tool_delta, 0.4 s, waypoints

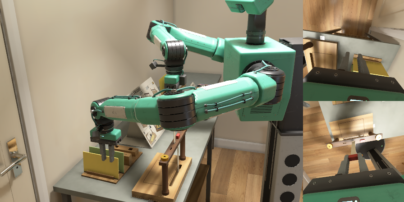R 76 437 1149, 0 100 0, 34 0 94, 25. L -192 623 1055, 0 100 0, -93 0 36, 24. Base. Camera 802, -1 35 94, 100 3 0

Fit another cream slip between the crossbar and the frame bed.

R502499605500498500475 L500500500500500500500 B500500500
